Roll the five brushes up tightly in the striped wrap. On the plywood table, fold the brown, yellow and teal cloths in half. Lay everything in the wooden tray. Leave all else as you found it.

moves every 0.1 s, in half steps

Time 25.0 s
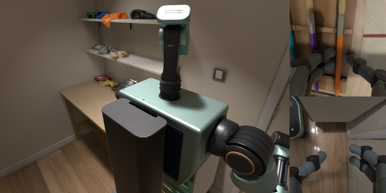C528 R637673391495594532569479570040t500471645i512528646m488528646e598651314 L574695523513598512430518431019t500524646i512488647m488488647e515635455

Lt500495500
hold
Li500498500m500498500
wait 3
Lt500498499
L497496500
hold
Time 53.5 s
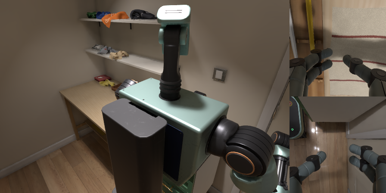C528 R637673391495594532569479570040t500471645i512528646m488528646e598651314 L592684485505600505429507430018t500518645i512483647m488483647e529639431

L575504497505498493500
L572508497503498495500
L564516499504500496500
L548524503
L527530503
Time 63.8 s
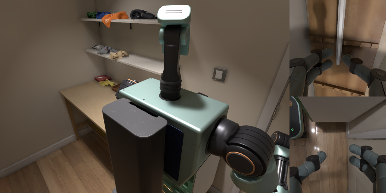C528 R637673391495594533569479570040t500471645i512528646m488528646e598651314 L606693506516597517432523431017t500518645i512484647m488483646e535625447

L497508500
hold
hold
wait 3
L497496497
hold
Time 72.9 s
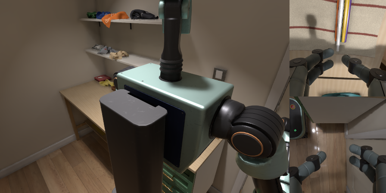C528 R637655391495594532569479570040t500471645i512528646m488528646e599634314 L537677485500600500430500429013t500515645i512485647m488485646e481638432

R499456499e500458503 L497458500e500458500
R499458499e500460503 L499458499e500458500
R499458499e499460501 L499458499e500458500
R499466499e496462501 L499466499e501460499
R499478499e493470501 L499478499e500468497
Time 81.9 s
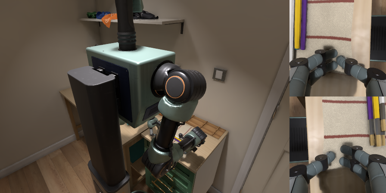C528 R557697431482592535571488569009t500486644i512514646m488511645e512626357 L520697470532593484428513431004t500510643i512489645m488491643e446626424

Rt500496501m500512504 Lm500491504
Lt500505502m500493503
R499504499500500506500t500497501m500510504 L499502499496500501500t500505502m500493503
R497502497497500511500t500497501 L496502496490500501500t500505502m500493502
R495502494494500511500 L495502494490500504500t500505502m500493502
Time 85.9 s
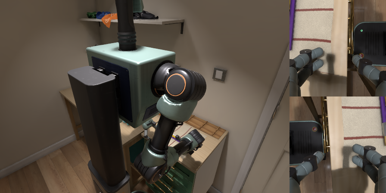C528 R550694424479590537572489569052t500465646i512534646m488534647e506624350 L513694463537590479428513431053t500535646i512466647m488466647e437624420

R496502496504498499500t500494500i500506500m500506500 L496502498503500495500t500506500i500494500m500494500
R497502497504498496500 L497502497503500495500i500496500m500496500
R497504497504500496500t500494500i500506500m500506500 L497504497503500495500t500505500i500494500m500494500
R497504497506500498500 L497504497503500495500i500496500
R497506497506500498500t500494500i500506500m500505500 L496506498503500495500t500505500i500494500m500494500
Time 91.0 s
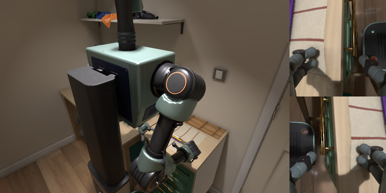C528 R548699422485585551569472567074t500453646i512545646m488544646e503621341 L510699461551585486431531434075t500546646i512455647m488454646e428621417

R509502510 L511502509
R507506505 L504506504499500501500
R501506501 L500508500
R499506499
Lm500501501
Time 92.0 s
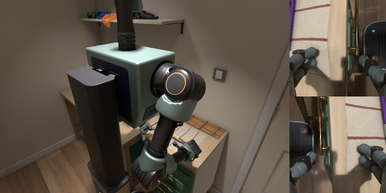C528 R549699423485585551569472567076t500453646i512545646m488547646e504622343 L512700462551585487431531434075t500546646i512455647m488453647e430622418

R495504494 L493506495499500501500
R495504494501500501500 L493506493499500499500m500504500
R493504493m500495501 L492506491m500506500
R492504491501500501500 L491504492m500507500
R492504491m500493500 L491504492500500500500m500509500
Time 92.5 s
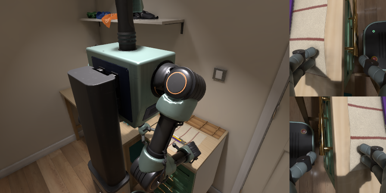C528 R548700422486584552569471566077t500453646i512545646m488550647e503621341 L510700461552584487432532434077t500546646i512455647m488450647e428621417

R492504491500500500500m500491500 L492504491m500510500
R493504493500500500500m500490500 L492504491499500499500m500511500
R493504495m500490500
Rm500490500 Lm500510500
Rm500489500 Lm500511500
hold
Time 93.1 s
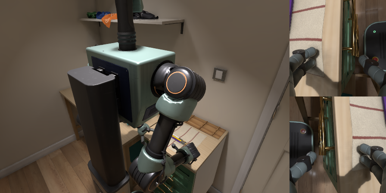C528 R547700422487584553569469566076t500453646i512545646m488548647e502620340 L510700460554584488432534435076t500546646i512455647m488452646e427620416

R499502499m500489500 L499502499498500504500m500512501
R500502500496500504500m500488500 L501502501497500505500
R503502503 L503502503497500505500m500512500
R504502504 L503504503
R504504504 L505506503
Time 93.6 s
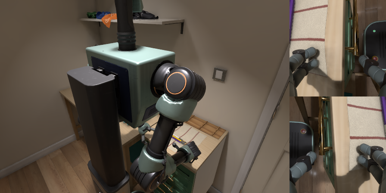C528 R548699422486584552569470566074t500453646i512545646m488543646e503621341 L511700461552584488432533435074t500546646i512455647m488457646e428621416

R504506504 L504506504
R505506506m500495500 L505506506m500505501
R507506507m500497501 L507508507
R507506507m500499501 L507508507m500501501
R507508507m500502501 L507510507496500504500m500498502
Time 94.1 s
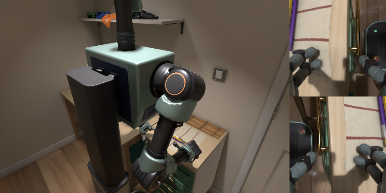C528 R549699424486584552569470566071t500453646i512545646m488537646e504622342 L512699463552584488432533435070t500546646i512455647m488464646e429622418

R508508509m500505501 L508510509m500495502
R509508510m500507502 L508510509m500493502
R509508510m500509502 L508510509m500491502
Rm500508502 Lm500491501
R501506501497500503500m500507501 Lm500493501
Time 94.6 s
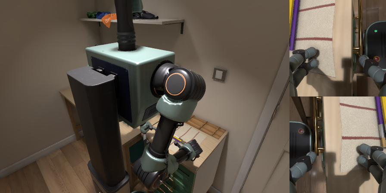C528 R551699425486584552569470566075t500453646i512545646m488545647e506623344 L513700464552585487432532434075t500546646i512455647m488455647e430623419

Lm500495501
Rm500503500
L501504499
L504504496
L505504493m500501500
Rm500499500 L505504493
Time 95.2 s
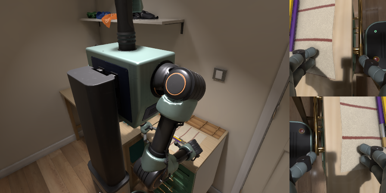C528 R551700425486584552569471566076t500453646i512545646m488548647e506623344 L514700464552585487432531434077t500546646i512455647m488450647e431623419

L505502490m500504499
Rm500498500 L503502489497502500500m500505499
Lm500506500
Rm500497500 L500502497m500506500
Lm500506500
Rm500497500 Lm500507500
Lm500507500
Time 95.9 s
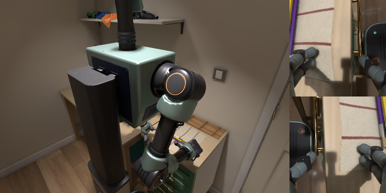C528 R551700426486584552569471566076t500453646i512545646m488547646e506623344 L515700462552584486431531434076t500546646i512455647m488452646e432622418

Rm500496500 L499502496m500508500
L500502492
L502502490
Rm500495500 L502504490m500508501
L503504492
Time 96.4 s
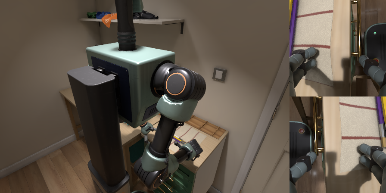C528 R551700426486584552569471566076t500453646i512545646m488547646e506623344 L515700461552584486431532434075t500546646i512455647m488454646e433622417

L503504489
Rm500494501 L502504490
hold
Lm500508501
Rm500494500
hold
Rm500493500 L500504494m500508500
L503504492
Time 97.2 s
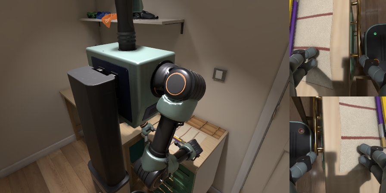C528 R551699426486584552569471566075t500453646i512545646m488547647e506623344 L516700460552584486432532434075t500546646i512455647m488454647e434622415

L503504489
L503506489
Rm500493500 L502506490
L501506489
Rm500492500 L502504490
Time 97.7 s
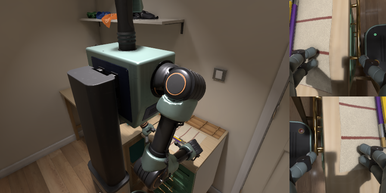C528 R551699426486584552569471566075t500453646i512545646m488546647e506623344 L517700458552584487432532434074t500546646i512455647m488455646e435621413

L500504492
Lm500506501
hold
hold
R496500498497500503500 L496502498497500503500m500505500
R496496498i500499500m500496500 L496498501i500501500m500503500
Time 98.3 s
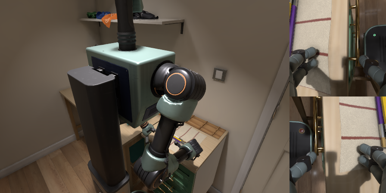C528 R551699426486585551569472567074t500453646i512545646m488544647e506623344 L517700458552584486432531434074t500546646i512455647m488455647e435621413

R499486499496500504500t500504500i500496500m500496500 L491488508496500504500
R500478500494500505500t500503500i500497500m500499500 L485478513493500507500t500498500i500502500
R503472503491500508500t500504500i500496500m500496500 L483472520492500509500t500494500i500505500m500504500
R504474504490500509500t500511499i500491500m500490499 L486472526494500511500t500487499i500510499m500508499
R512480508490502506500t500502500i500498500m500498500 L496480528495500512500t500500499i500501500m500501500
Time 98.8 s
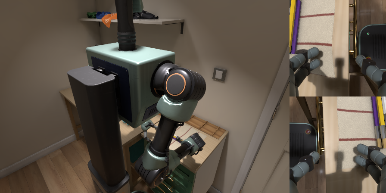C528 R552693426481587545571481568059t500461645i512539646m488537646e507623346 L513694463545587481430522433060t500538645i512461646m488462647e433623418

R516488509490502504500t500510498i500492499m500493499 L507488529498498513500t500492499i500507500m500508499
R522494515491500502500t500499500i500499500m500501500 L517492531502498514500t500500501i500501500m500501500
R524496518489500502500t500500501 L521494532503498516500t500497500i500504500m500502500
R528500523484502501500t500499501i500500501m500501501 L528500534503498519500t500496500i500504500m500503500
R530502527480502499500 L532504536503498521500t500499500i500501500m500499500
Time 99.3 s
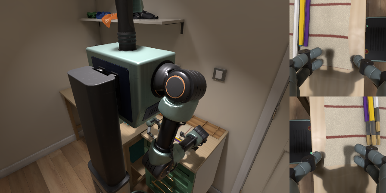C528 R558693431480592535572490569057t500463646i512536647m488537647e513626355 L519693472532593483428512431053t500535645i512465647m488466646e443626425

R521512521485500498500i500499500m500499500 L525512526502498517500m500499500
R513520512490500498500 L515520514501500513500t500502500
R504518504 L503520503
R499510499 L499512499
R497504497
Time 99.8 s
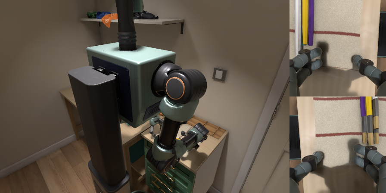C528 R561696433480594529572494569054t500464646i512535647m488535646e517627362 L522696475524596483428507431054t500536645i512465646m488464646e451627429

hold
R500504500499500499500
Rt500498500 Lt500502501
R499502499500500500500
R499502499
hold
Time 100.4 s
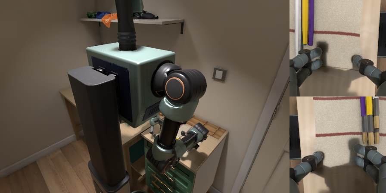C528 R561697433480594528572494569054t500464645i512535647m488535646e517627362 L522696475524596483428506431055t500536645i512465646m488464646e452627430

Lt500501501
Rt500506500i500495500m500496500 Lt500496500i500503500m500503500
R499502499t500513498i500490499m500490499 Lt500490498i500508499m500508499
R500502500501500499500t500523495i500483497m500483497 L499506499503500497500t500482496i500514498m500514498
Rt500527492i500479495m500478495 Lt500479495i500515497m500515497
Rt500493502i500504501m500502501 L501504501t500483496i500513497m500513497
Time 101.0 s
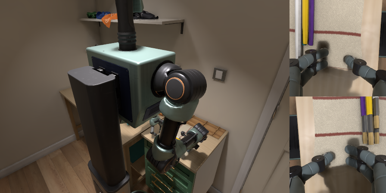C528 R561697434481594529572494569013t500488640i512517643m488518643e517627362 L522697475525596484428508431023t500518641i512478644m488477644e451627429

R500500500501500499500t500486504i500508502m500508503 Lt500493499i500507499m500508499
Ri500511503 L496500498501500499500t500502502i500500501m500502501
R499500499501500499500t500495502i500502501m500508503 Lt500509504i500494503m500496503
Rt500497501 L499500499t500513504i500491503m500493503
Rt500500501i500497500m500501501 L500500500501500499500t500509503i500494502
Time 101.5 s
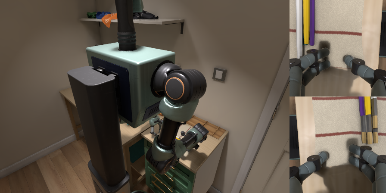C528 R561697434482594530572492569036t500473645i512527647m488527647e516627362 L522697475526596485428509431027t500521644i512476646m488478646e451627429

R499502501501500499500t500506499i500494499m500494499 Lt500508503m500494502
Rt500515496i500489497m500487497 Lt500507502m500496501
Rt500518494i500487496m500485496 L499504499t500507502m500499500
Rt500511497i500491498m500490498 Lt500508502
Rt500489503i500508502m500509502 Lm500501500
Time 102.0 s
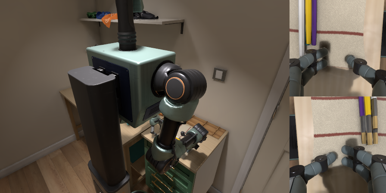C528 R561697434482594530572491569008t500489640i512514643m488514644e516627362 L522697475526595486428509431032t500523644i512475647m488474647e451627429

Rt500485505m500512503 Lt500508503
Rm500513503 Lt500508503
Ri500504501m500510502 Lt500509503
Rt500495502m500507502
R499498499m500505501 L499498499t500509502
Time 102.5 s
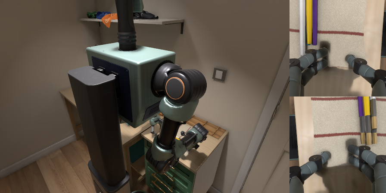C528 R562696434482594530572491569033t500476645i512525646m488528647e516627362 L522696476526595486428509431033t500525646i512475647m488475647e451627429

Rt500495501 Lt500509502
Rt500496501m500499500 Lt500507501
Rm500496499
Rt500497501 L497502497t500504501
R499500499499500501500 L497502497499500501500t500502500
R500498500494500508500 L499502499493500504500t500501500
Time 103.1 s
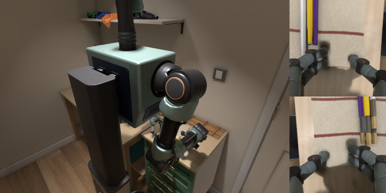C528 R561696434482594530572492569035t500474646i512525646m488526647e516627362 L522696476526596485428509431038t500530647i512475647m488475647e452627429

R503496500489500512500t500497500m500499500 L499502499487500506500
R501496501t500499500 L497500500t500499500
R497498497497500503500t500502499 L495500497t500497500
R492500494 L491502492t500496499
R491500492 L491502490
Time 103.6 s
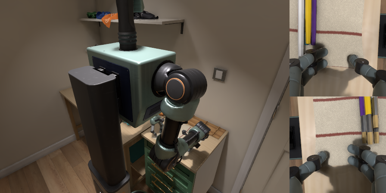C528 R561696434476594525572500569035t500473646i512525646m488525646e519627364 L522696475523595480428503431037t500528646i512475647m488474647e452627432

R492500494 L492502491
R495500494 L493502493m500502500
R495500494 L493502495
R495500494 L492502494m500503500
hold
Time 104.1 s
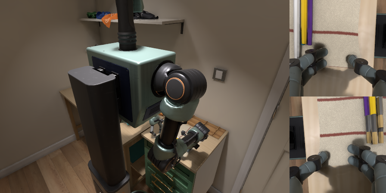C528 R560696432477594525572500569035t500473645i512525646m488526646e518627363 L521696474523595480428503431036t500527645i512475647m488473647e451627431

Lm500504499
hold
Rm500499500 Lm500504499
hold
Ri500501500 L497500497m500502500
Rm500499501
R497498497501500499500t500499500i500502500m500500501 Lt500501500i500499500m500501500
R499498496503500497500t500498500i500502500m500502501 L495498497501500499500t500502500i500497500m500499501
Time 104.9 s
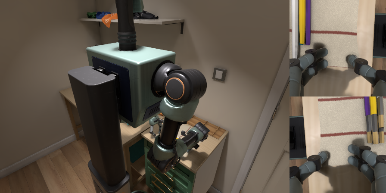C528 R560696432477594525572499569035t500473645i512526646m488526647e517627363 L520696474523595480428503431035t500527646i512475647m488475646e451627430

R500496494504500496500t500499500i500501500m500501500 L493496495503500497500t500501500i500499500
R502496493506500495500t500497500i500503500m500505500 L495494497504500496500t500504500i500496500m500495501
R502496493506500495500t500499500i500501500m500502499 L495494497t500501500i500499500m500498500
R499496493504500496500t500495500i500505500m500505499 L495496497503500497500t500505500i500495500m500494500
R499498496503500497500t500499500i500501500m500500499 L495498497t500501500i500499500m500499500
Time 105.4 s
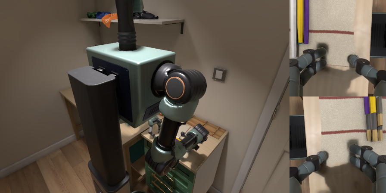C528 R560695431481594529572493569041t500470645i512529647m488529647e515627359 L519696473525595482428506431042t500530646i512471647m488472647e449627428

R499498496t500495500i500505500m500505500 L495498497t500505500i500495500m500494500
R498498494501500499500t500499500i500501500m500501500 L495498497501500499500t500501500i500499500m500499500
Rt500494500i500506500m500506500 L495498497t500505500i500494500m500494500
R496500496t500499500i500501500m500501500 L496498496t500501500i500499500m500499500
R496500496t500494500i500506500m500506500 L496500496499500501500t500506500i500494500m500494500
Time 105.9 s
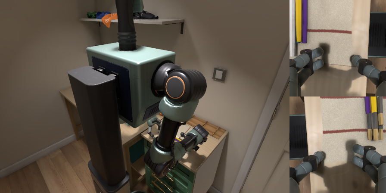C528 R560695430481593530572492569051t500465645i512534647m488534646e514626358 L518695472526595483428508431051t500535646i512466647m488467647e447627427

R495500494499500501500 L496500496
R496504496 L496504496
R497510497 L497510497
R499508499 L499510499
hold
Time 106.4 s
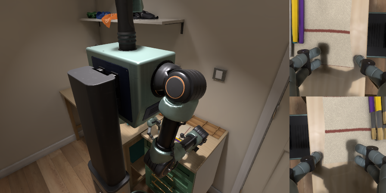C528 R559696429481594530572493569059t500461645i512538647m488538646e514626358 L517696472525595482428506431060t500539645i512462647m488462647e447627427

hold
Rt500500501i500499500m500499500 Lt500499501i500501500m500501500
R501504501 L500506500503500497500
Rt500502500i500497500m500497500 L501504501t500497501i500503500m500502500
R501506501t500506500i500496500m500496500 L501506501503500497500t500491499i500506499m500506499
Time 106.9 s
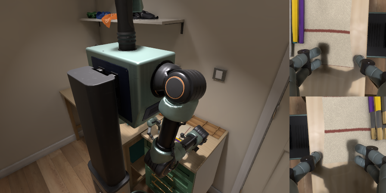C528 R559696429480594529572493569059t500461645i512537647m488537646e515627358 L517696472525595482428507431059t500539646i512463647m488463647e447627427

R503506503t500514498i500491499m500491499 L503506503t500483497i500512498m500512498
R504504504t500522495i500485497m500485497 L504506504503500497500t500475494i500517496m500518496
R505504506502500496500t500525494i500483497m500483497 L505504506t500477494i500516496m500517496
Rt500495502i500503501m500503501 L504502504503500497500t500508503i500495502m500495502
R500500500501500499500t500489504i500507502m500507503 L501500501t500514504i500491503
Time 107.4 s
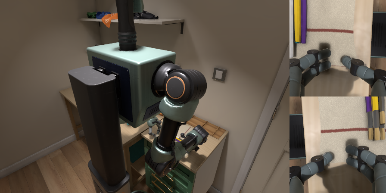C528 R560697430482594530572492569023t500482642i512522644m488522644e515627359 L518697473526595484428508431020t500517641i512480644m488481643e447627427

R500500500t500487504m500511503 L500498500t500514504m500486504
Rt500494502i500501501m500504502 L499502499501500499500i500498501
R500504500500500500500t500495502 L500504500t500507502m500499500
R500504500501500499500t500497501i500497500m500497500 L500504500t500503502i500503500m500504500
R500504500t500505499i500495499m500495499 L500504500501500499500t500495500i500505499m500507499
